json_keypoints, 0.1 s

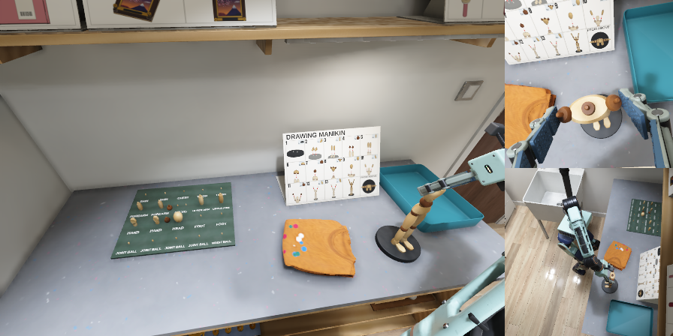R 475 -354 1068, 46 17 -87, 34 -94 0, 87. Base. Head 3 39. Camera 6 139 1492, 78 4 -63, 5 -100 0
{"arm": {"points": [419.7, -374.1, 1172.2, 457.1, -303.2, 1068.1, 493.5, -404.0, 1067.7]}, "base": [0.0, 0.0, 0.000], "head": [0.050, 0.680]}

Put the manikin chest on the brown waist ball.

{"arm": {"points": [419.7, -374.1, 1172.2, 455.4, -298.4, 1068.1, 495.3, -409.1, 1067.7]}, "base": [-0.2, -0.1, 0.000], "head": [0.052, 0.680]}
